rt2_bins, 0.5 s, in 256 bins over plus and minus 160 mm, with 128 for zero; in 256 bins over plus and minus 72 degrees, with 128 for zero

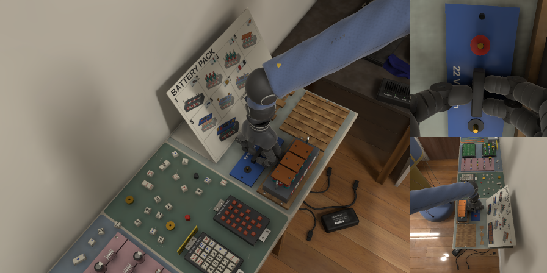R 768 3 13, 1 0 -100, -87 -49 -1, 11, tips 0 -18 158, 15 15 160, -15 15 160. Base. Camera 227 318 1092, 53 -15 -83, -40 -91 -9

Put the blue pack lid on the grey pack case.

0 128 128 149 128 128 128 255 128 133 125 128 123 126 128 123 126 128 128 128
